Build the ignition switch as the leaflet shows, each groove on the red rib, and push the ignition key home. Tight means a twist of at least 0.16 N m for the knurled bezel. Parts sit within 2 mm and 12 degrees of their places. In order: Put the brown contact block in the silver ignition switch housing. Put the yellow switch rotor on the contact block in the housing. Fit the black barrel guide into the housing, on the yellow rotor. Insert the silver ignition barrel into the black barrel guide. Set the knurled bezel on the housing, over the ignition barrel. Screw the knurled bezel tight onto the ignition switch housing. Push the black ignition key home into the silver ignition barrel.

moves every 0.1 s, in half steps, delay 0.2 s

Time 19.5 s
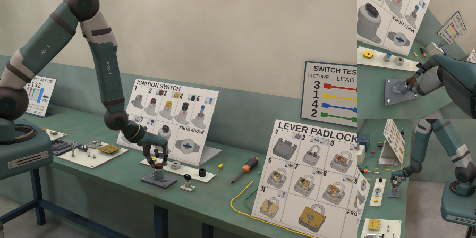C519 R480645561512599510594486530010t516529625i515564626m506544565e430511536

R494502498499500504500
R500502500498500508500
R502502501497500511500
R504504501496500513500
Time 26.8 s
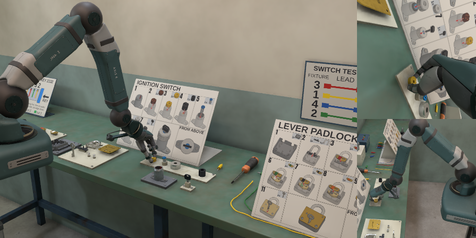C519 R472656599537592486535500594010t516529625i515565625m507544569e427522561

Rt500496500i500504500
Rt500495500i500505500
Rm500500501
Rm500500502
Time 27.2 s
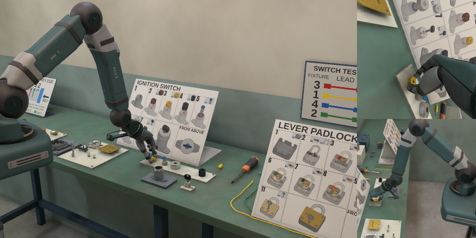C519 R472657599537592486535500594013t515527625i515567625m507544569e427522561

Rm500499503
Rm500500502
Rm500500502
R502500499507514512500m500500502
R507498498516542530500
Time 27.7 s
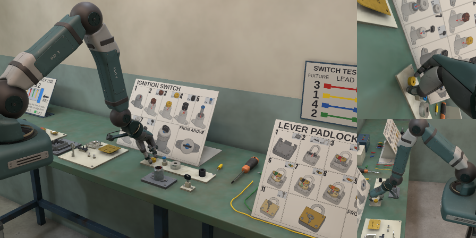C519 R472657599537592486535500594019t515523625i515571625m507543572e427522561

R509498497525562543500
R509498497531570543500
R508500494535570538500
R506500493538572532500
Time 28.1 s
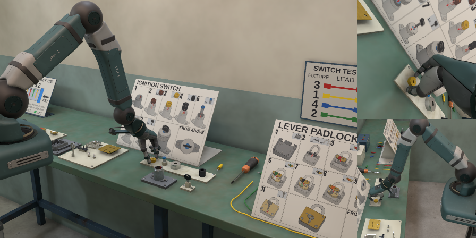C519 R472657599517598489557499582019t515523625i515571625m507543574e428521559

R505500491544572526500
R503502489550570521500
R500506487559570518500
R498508487571570513500
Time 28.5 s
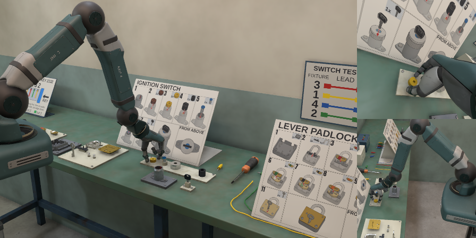C519 R473657599492598520592499539019t515523625i515571625m507543574e431523557

R495506488565556507500
R498504493537528503500t499500500
hold
hold
